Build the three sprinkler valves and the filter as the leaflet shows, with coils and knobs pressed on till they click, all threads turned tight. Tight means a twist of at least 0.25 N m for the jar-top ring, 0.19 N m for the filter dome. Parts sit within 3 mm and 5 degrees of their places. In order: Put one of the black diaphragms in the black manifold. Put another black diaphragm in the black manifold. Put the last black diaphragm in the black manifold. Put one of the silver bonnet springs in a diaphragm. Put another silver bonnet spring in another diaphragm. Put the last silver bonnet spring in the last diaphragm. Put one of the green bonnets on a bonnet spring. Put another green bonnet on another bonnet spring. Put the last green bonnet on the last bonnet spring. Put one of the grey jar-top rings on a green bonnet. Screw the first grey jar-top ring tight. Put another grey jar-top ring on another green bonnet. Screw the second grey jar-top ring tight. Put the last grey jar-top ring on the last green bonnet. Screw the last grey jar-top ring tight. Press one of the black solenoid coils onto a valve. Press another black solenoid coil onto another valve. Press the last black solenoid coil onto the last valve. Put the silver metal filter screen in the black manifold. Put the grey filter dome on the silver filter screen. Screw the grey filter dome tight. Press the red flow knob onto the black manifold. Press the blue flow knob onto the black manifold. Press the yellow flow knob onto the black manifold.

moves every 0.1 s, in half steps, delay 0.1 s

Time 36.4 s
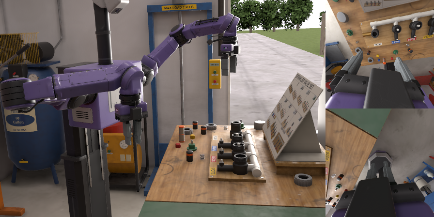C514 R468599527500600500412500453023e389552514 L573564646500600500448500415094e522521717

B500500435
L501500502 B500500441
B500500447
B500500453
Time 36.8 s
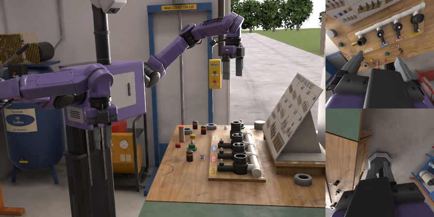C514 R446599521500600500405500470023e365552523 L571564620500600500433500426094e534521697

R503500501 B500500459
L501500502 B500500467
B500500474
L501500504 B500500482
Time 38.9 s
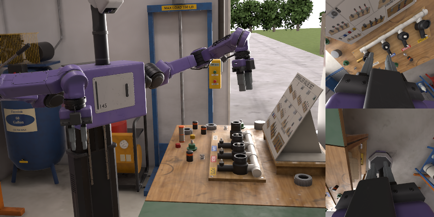C514 R429599519500600500401500483023e347552534 L587580628510599488423500436036e546553706

L566564594490500489500
L568566593490500489500
L569566590490500489500e465576533
L569568590490500491500
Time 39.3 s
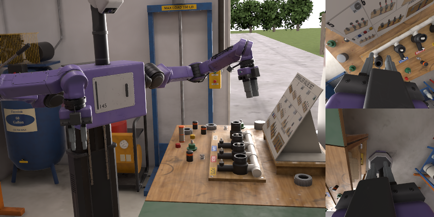C514 R429599519500600500401500483023e347552534 L599591645515597481424499435036e541571715

L570570588490498491500
L571574583490498489500
L573576578490498489500e475538513
L576580573490500489500
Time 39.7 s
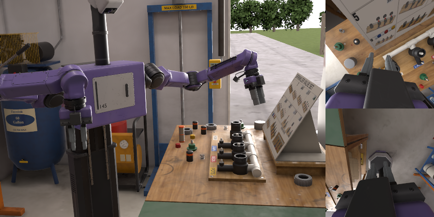C514 R429599519500600500401500483023e347552534 L612604660521594474424499435036e536582719

L578582568490500489500
L580588555490500489500e503498497
L581590540490498489500e514484491
L577586520490498489500e527462486
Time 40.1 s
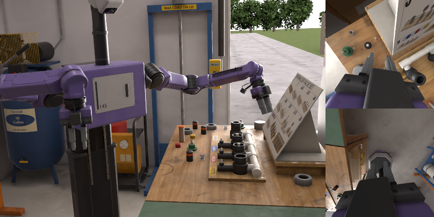C514 R429599519500600500401500483023e347552534 L625619672526591468424499435036e534585719

L568576502492498490500e535450478
L554558490495498491500e538442474
L539538484496498493500e531444474
L524520490e521462480
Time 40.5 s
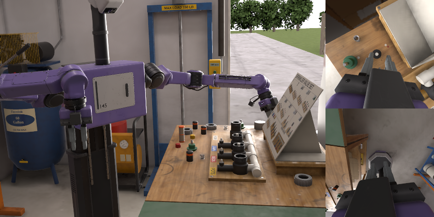C514 R429599519500600500401500483023e347551534 L637633673530588463424499435036e540577716

Le509478490
hold
L501498502499500498500
hold
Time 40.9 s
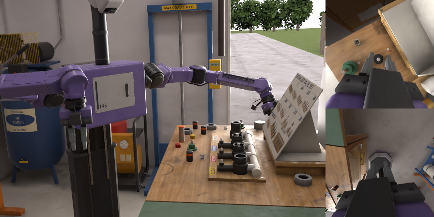C514 R429599519500600500401500483023e347552534 L640636672532587462424500435036e542572713

hold
hold
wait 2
L501500497
hold
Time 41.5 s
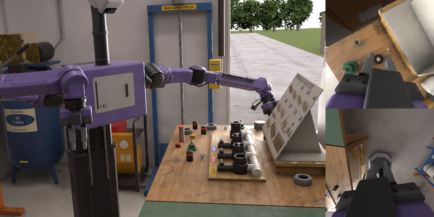C514 R429599519500600500401500483023e347552534 L640636672533586462424500435036e542573714

hold
hold
L500508500
L500518500
L500522500
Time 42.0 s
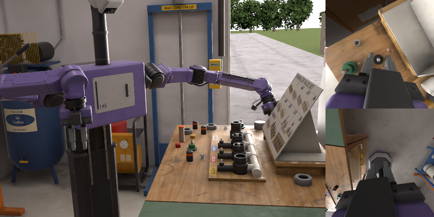C514 R429599519500600500401500483023e347552534 L640636672533586462424500435036e542572713

L501518502
L501510502502500499500
hold
hold
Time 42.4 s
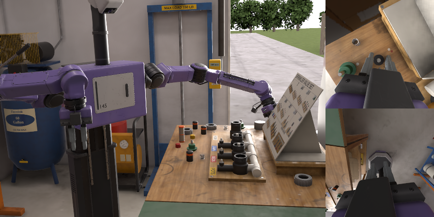C514 R429599519500600500401500483023e347552534 L640639672533587462424500435036e543570712

L500498500500500500464
hold
hold
hold
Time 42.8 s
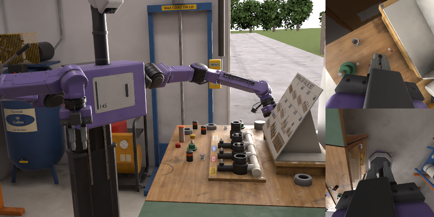C514 R429599519500600500401500483023e347552534 L640639672533587462424500435011e543570712

hold
hold
L494486500e490514514
L485470499e477536525
L460456507498498501500
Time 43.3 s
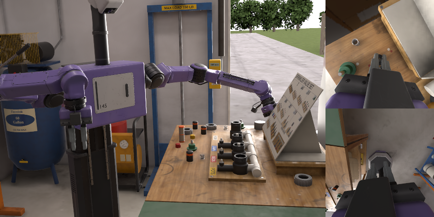C514 R429599519500600500401500483023e347552534 L640638672533587462424500435010e543570713

L439444513498496501500
L415436512500492500500
L401428500502490499500
L396428474502490499500e433540540
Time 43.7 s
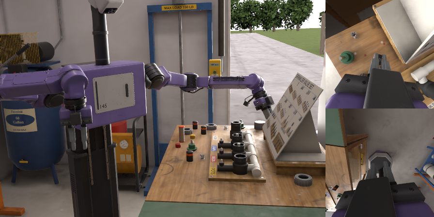C514 R429599520500600500401500483023e347552534 L629628674534586463426500432010e533583721

L400434448501492502500e450522528
L409446421501494502500e475506515
L418458403499494503500e498490505
L428468389499492503500e516480497
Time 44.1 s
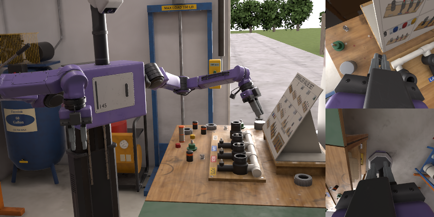C514 R429599519500600500401500483023e347551534 L611617665537586466430501428010e523588728

L436474380499492503500
L442482374499492503500
L449488371501494502500
L453494370500494500500
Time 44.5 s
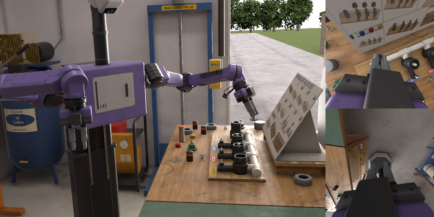C514 R429599519500600500401500483023e347551534 L600612644538587468435500424010e527583726

L458496371498492501500
L460498370498492501500
L461502369498492501500
L461504369500492500500
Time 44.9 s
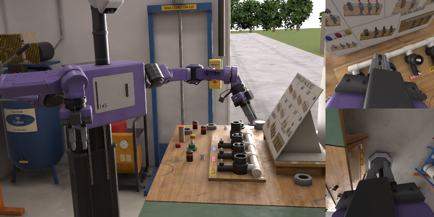C514 R429599519500600500401500483023e347552534 L593612621539587470439500421010e539571717

L461506369498492501500
L460508370498492501500
L460510370498492501500
L458512373500492500500
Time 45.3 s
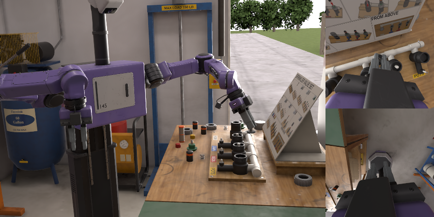C514 R429599519500600500401500483023e347552534 L586613597541587472443500418010e551556698

L456512373500494500500
L451514375499494498500e506466363
L446514379497492499500e496478366
L443516390498492501500e487486377
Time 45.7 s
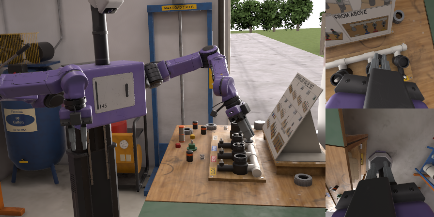C514 R429599519500600500401500483023e347552534 L578615575543587474447501415010e554546673

L446512404498494501500e483490394
L454510427498496501500
L461508448
L478506472500498500500
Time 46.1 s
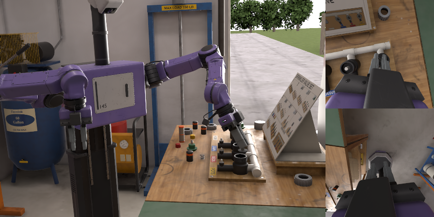C514 R429599519500600500401500483023e347552534 L569618559543587476450500413010e552544653

L490502489
hold
hold
hold
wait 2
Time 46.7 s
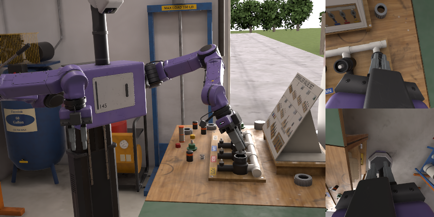C514 R429599519500600500401500483023e347552534 L567618556543587476451500413010e550543649

L501500502
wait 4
L500502500
L500506500
L500510500
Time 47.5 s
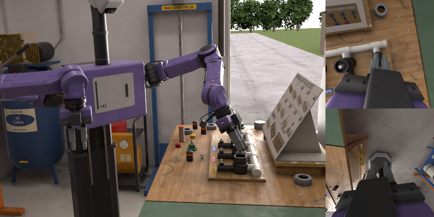C514 R429599519500600500401500483023e347552534 L567618557543587476451500413010e551543649

L500512500
L500512500498500501500
L501514502
L501514502
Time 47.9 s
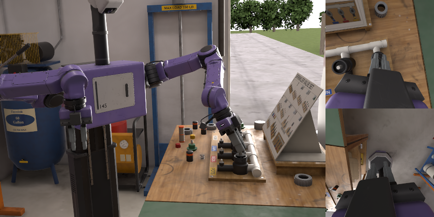C514 R429599519500600500401500483023e347552534 L567621557543587476451500413010e551544649

L501514502
L500514500
L500512500
hold
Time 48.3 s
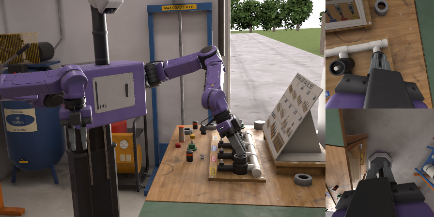C514 R429599519500600500401500483023e347552534 L567623557543587475451500413010e551545648

hold
hold
L500500500500500500513
L500496500
L499484503e501498504
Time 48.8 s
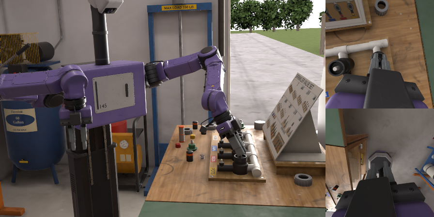C514 R429599519500600500401500483023e347552534 L567624557543587475451500413023e551545648

L494470508503498501520e499488511
L478466533506492511500e502482525
L456472562510486518500e502478537
L437492587513480525500e507482551
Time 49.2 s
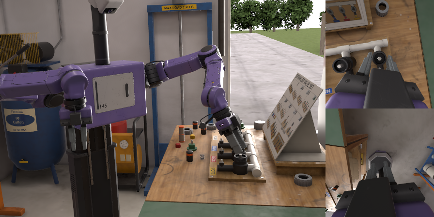C514 R429599519500600500401500483023e347552534 L566620559542588477452500412043e551544650

L428512603514478529500e507486559
L425530608514476533500e509496558
L423542607514476533500e510506560
L424550604514476533500e511516557
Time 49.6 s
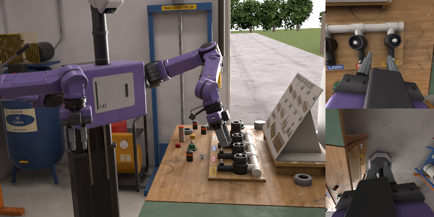C514 R429599519500600500401500483023e347552534 L554620575529595488464499407043e552541660

L426556597512478534500e511524556
L434556586509480533500e509526552
L444554572507482527500e507530540
L459546554505486521500
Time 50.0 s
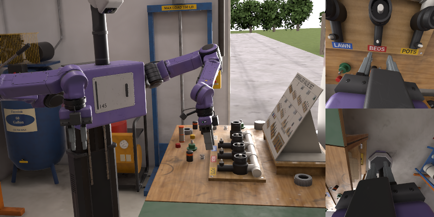C514 R429599519500600500401500483023e347552534 L541629592511599497477499403043e554545670

L473536537505490515500
L486522520
L492510507501498504500
hold
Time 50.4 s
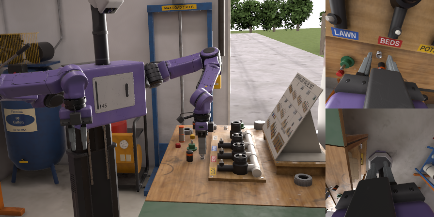C514 R429599519500600500401500483023e347552534 L536636600501600500484500401043e555548675

hold
hold
L500508500
L500516500
L500524500
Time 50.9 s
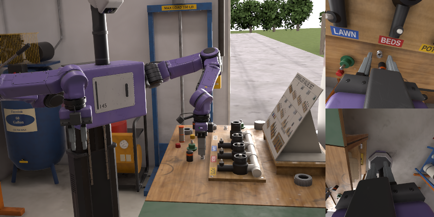C514 R429599519500600500401500483023e347552534 L535637600500600500484500401043e555549675

L500524500
L501520502
L501514502
hold
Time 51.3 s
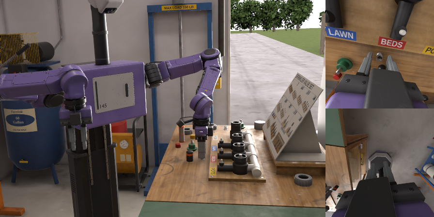C514 R429599519500600500401500483023e347552534 L535641600500600500484500401043e555550673

L500504500
hold
L500500500500500500460
L500500500500500500460
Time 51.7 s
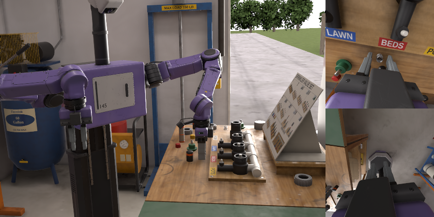C514 R429599519500600500401500483023e347552534 L535642600500600500484500401043e555550673

L500500500500500500469
hold
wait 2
L500482500
L502462495500502500500
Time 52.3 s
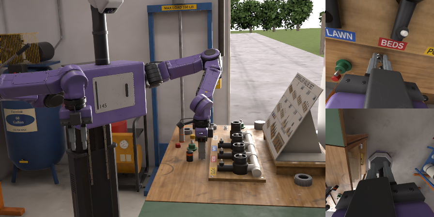C514 R429599519500600500401500483023e347552534 L535642600500600500484500401018e555550673

L514434478500508500500e495480504
L528418459500516500500e494476489
L547416435501520502500e493474468
L561426418500522500500e493474448
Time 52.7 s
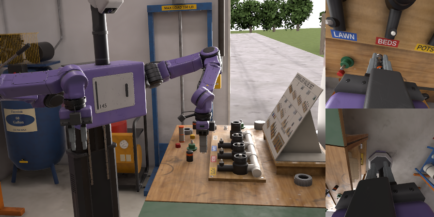C514 R429599520500600500401500483023e347552534 L537633597500600500480500402018e555547673

L569440404500522500500e492484427
L572452397500522500500e490494417
L576466394500522500500e487504407
L576476394499522498500e484514404
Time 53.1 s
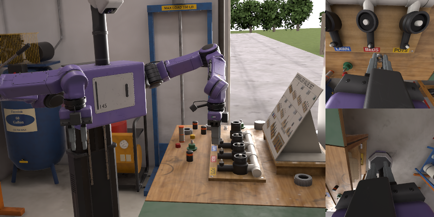C514 R429599519500600500401500483023e347552534 L549621581499600500466500406018e553544662

L570490402497520499500e483524407
L560502416497516499500e482530415
L546510436497512499500
L532514457499510496500
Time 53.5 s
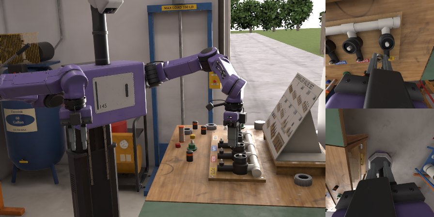C514 R429599519500600500401500483023e347552534 L561618563499600501455500411018e550547645

L517510477
hold
hold
hold
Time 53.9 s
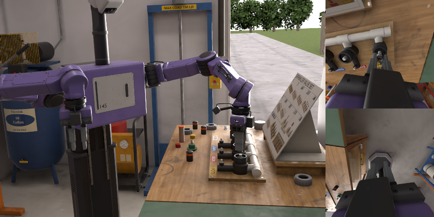C514 R429599519500600500401500483023e347552534 L565619558500600500451500413018e548550638

hold
L502504499
L502506499
L500510500
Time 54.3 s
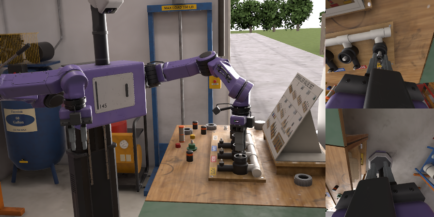C514 R429599519500600500401500483023e347552534 L566620558500600500451500413018e548550639

L500512500
L500514500
L500514500
L500512500
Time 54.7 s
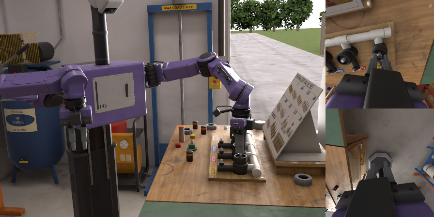C514 R429599519500600500401500483023e347552534 L566622558500600500451500413018e548551638

L500512500
L501514502
L501514502
L501512502
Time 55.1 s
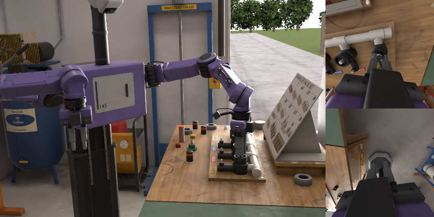C514 R429599519500600500401500483023e347552534 L566624558500600500451500413018e548552638

hold
hold
hold
L500500500500500500512
L500496500
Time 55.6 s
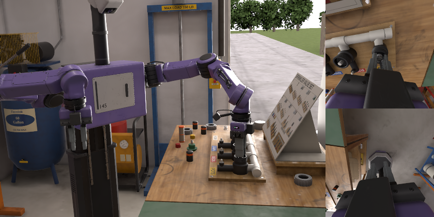C514 R429599519500600500401500483023e347552534 L566625558500600500451500413018e548552638

L500482500
L500462506500498500500
L502442529500496500500e510472535
L504428556500492500500e518464564
